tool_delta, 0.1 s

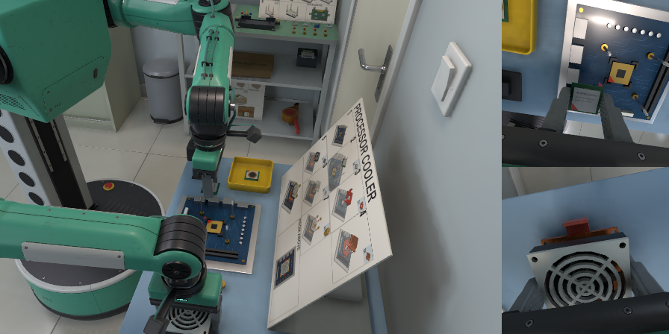R -82 648 326, 0 100 -1, -99 0 12, 82. L -67 581 602, -1 100 0, -12 0 -99, 36. Camera 675, 3 66 76, 100 -4 0

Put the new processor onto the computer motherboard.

R500500499500500500488 L514542505499501500494
